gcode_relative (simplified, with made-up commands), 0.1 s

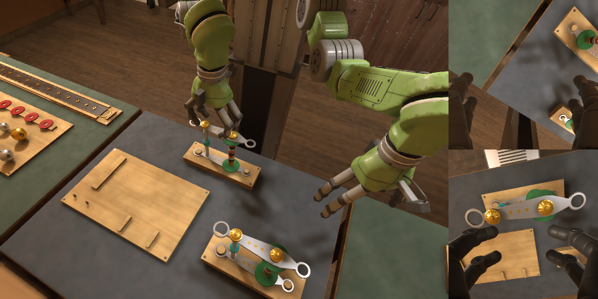R 367 29 1079, 0 0 -100, 15 99 0, 60, tips 19 -38 139, 18 38 138, -18 38 138, -18 -38 138. L 421 395 1081, 0 0 -100, 59 -81 0, 126, tips 18 74 147, 18 -74 147, -18 -74 147, -18 74 147. Base. Camera 768 258 1540, -57 -28 -77, -45 89 1

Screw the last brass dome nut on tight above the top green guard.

T1 G91 G1 X5.8 Y-16.5 Z3.7
T2 G91 G1 X0.0 Y-0.4 Z0.1
